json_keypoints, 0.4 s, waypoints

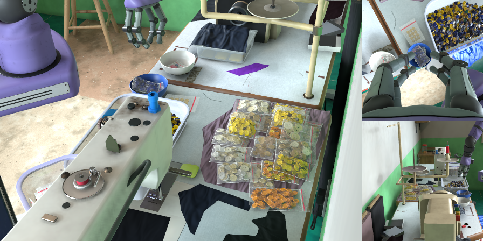R 364 -79 937, -2 -26 -97, -91 -40 13, 31, tips 18 -23 147, 18 23 146, -18 23 147, -18 -23 147. Camera 5 -1165 1532, 30 74 -60, 91 -41 -5
{"arm": {"points": [366.4, -47.5, 1052.9, 386.8, -68.3, 933.7, 340.7, -88.8, 940.3], "thumb": [18.4, -23.5, 146.6], "index": [18.4, 23.4, 146.5], "middle": [-18.4, 23.1, 146.6], "ring": [-18.4, -23.4, 146.5]}}

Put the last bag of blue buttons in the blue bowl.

{"arm": {"points": [365.9, -47.6, 1052.4, 386.1, -68.5, 933.2, 340.2, -88.8, 939.8], "thumb": [18.4, -23.8, 146.1], "index": [18.4, 23.0, 146.6], "middle": [-18.4, 23.3, 147.0], "ring": [-18.4, -23.9, 146.7]}}
